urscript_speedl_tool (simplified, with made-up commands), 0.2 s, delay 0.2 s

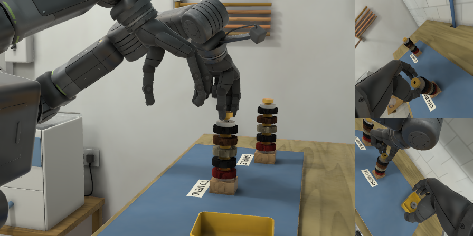R -5 113 825, 0 100 0, 99 0 14, 67, tips 15 5 124, 21 87 125, 4 88 125, -12 88 122, -27 90 109. L 110 170 1023, 0 100 0, -41 0 -91, 34, tips 15 -22 124, 23 -71 126, 6 -71 126, -10 -40 66, -21 -39 59. Camera 1233, 0 18 98, 100 -1 0

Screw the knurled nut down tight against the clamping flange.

right: speedl(in_tool([0.002, 0.000, -0.001, 0.00, 0.00, 0.00]), a=5)
right: rq_move(78)
right: set_thumb([0.000, 0.000, 0.000])
right: set_index([0.000, 0.000, 0.000])
right: set_middle([0.000, 0.000, 0.000])
right: set_ring([0.000, 0.000, 0.000])
right: set_little([0.000, 0.000, 0.000])
left: speedl(in_tool([0.001, -0.002, -0.001, 0.00, 0.00, 0.00]), a=5)
left: rq_move(169)
left: set_thumb([0.000, -0.013, 0.000])
left: set_index([0.000, 0.013, 0.000])
left: set_middle([0.000, 0.013, 0.000])
left: set_ring([0.000, 0.000, 0.000])
left: set_little([0.000, 0.000, 0.000])
